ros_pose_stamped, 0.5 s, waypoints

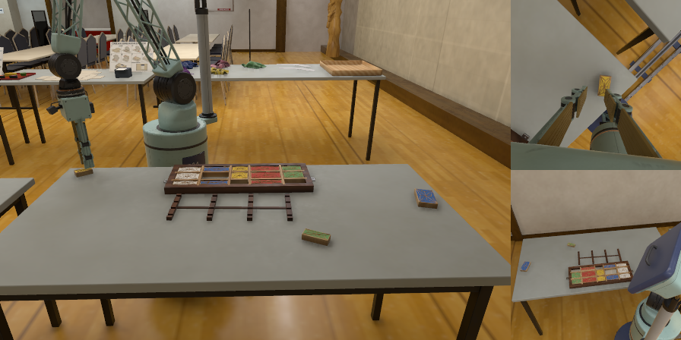R 86 -447 64, 4 1 -100, -99 17 -3, 46. Base. Camera 1429 -899 585, -65 64 -41, 71 71 0
pose: {position: {x: 0.0860, y: -0.4468, z: 0.0638}, orientation: {x: -0.646, y: 0.763, z: -0.008, w: 0.017}}
gripper: {position: 0.0462}
base: {forward: 0.0000, left: 0.0000, turn_left: 0.000}

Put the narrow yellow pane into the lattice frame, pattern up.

pose: {position: {x: 0.0625, y: -0.4580, z: 0.0597}, orientation: {x: -0.660, y: 0.752, z: -0.002, w: 0.002}}
gripper: {position: 0.0459}
base: {forward: -0.0003, left: -0.0004, turn_left: 0.000}
